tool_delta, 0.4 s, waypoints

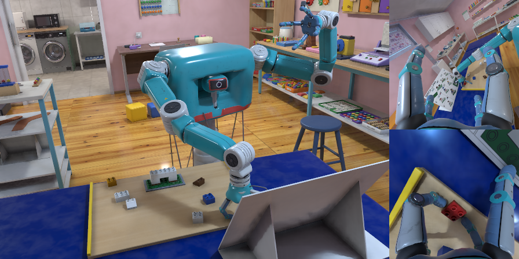R 106 647 862, 1 100 1, -98 1 -17, 41, tips 0 -27 111, 94 0 111, 0 27 111, -95 0 109. L 379 140 1301, -74 7 -66, -66 -21 72, 126, tips 0 73 123, 73 0 123, 0 -73 123, -73 0 123. Base. Camera 658, -2 37 93, 100 6 0

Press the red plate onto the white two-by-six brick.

R501500497500500500474t500514500i503500497m500486500r499500499 L500500500 B500500500
